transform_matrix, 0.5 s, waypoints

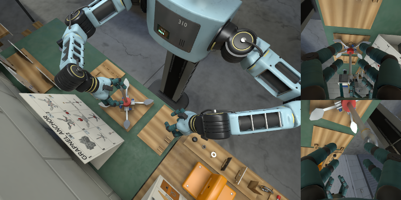R 425 -32 253, -44 31 -84, -84 -48 26, 49, tips 18 -33 131, 19 32 131, -19 33 131, -19 -33 131. L 370 219 238, 3 -46 -89, 100 7 0, 30, tips 18 23 131, 19 -23 131, -19 -24 131, -19 23 131. Base. Camera 561 230 843, -31 -22 -92, -63 77 3
right matrix: 0.321 -0.840 -0.437 0.425 -0.821 -0.477 0.313 -0.032 -0.471 0.259 -0.843 0.253; gripper: 0.049; thumb: 0.018 -0.033 0.131; index: 0.019 0.032 0.131; middle: -0.019 0.033 0.131; ring: -0.019 -0.033 0.131
left matrix: -0.058 0.998 0.032 0.370 0.884 0.066 -0.463 0.219 -0.464 0.001 -0.886 0.238; gripper: 0.030; thumb: 0.018 0.023 0.131; index: 0.019 -0.023 0.131; middle: -0.019 -0.024 0.131; ring: -0.019 0.023 0.131
base: 0.000 0.000 0.000

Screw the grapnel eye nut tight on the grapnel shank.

right matrix: 0.743 -0.444 -0.501 0.394 -0.500 -0.866 0.026 -0.044 -0.445 0.231 -0.865 0.252; gripper: 0.050; index: 0.019 0.033 0.131
left matrix: -0.058 0.998 0.032 0.369 0.884 0.066 -0.462 0.217 -0.463 0.002 -0.886 0.238
